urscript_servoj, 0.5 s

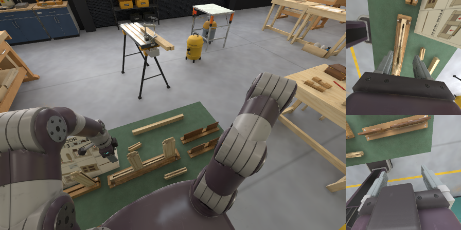R joints 60 20 29 102 0 29 -60, 239 -500 1025, 0 0 -100, 0 -100 0, 94. L joints -11 21 26 103 1 30 -81, 416 117 1040, 0 -1 -100, 100 -1 0, 54. Torso joints 822. Base. Camera 13 -34 1695, 60 -27 -75, -41 -91 0
servoj([1.0498, 0.3533, 0.5136, 1.7790, 0.0009, 0.4976, -1.0509]) # right
rq_move(0) # right
servoj([-0.1923, 0.3580, 0.4476, 1.8034, 0.0174, 0.5313, -1.4081]) # left
rq_move(108) # left
set_torso([0.822])
set_base([0.000, 0.000, 0.0000])

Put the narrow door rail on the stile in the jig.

servoj([1.0494, 0.3538, 0.5137, 1.7786, -0.0007, 0.4969, -1.0490]) # right
servoj([0.1490, 0.3898, 0.4610, 1.7822, -0.0052, 0.5099, -1.7304]) # left
set_base([0.000, 0.000, -0.0003])
